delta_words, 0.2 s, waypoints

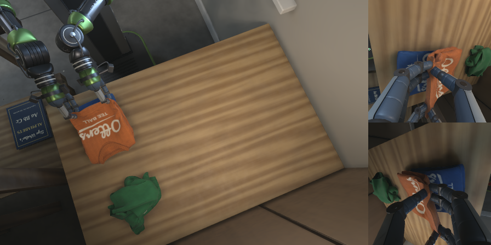R -410 847 203, 18 91 -37, -28 41 87, 0, tips 0 -11 145, 12 6 146, -12 6 146. L -293 847 258, 18 91 -37, 37 -42 -83, 0, tips 0 9 144, 12 -2 146, -12 -4 146. Base. Camera 973, 0 98 19, 100 0 0

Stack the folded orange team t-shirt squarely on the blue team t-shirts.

R left 9 down 20 away 18 tipaway 1 close 1t500522488i500484492m500483492 L left 9 down 20 away 18 tipaway 1t500479488i500516491m500517491 B500500500
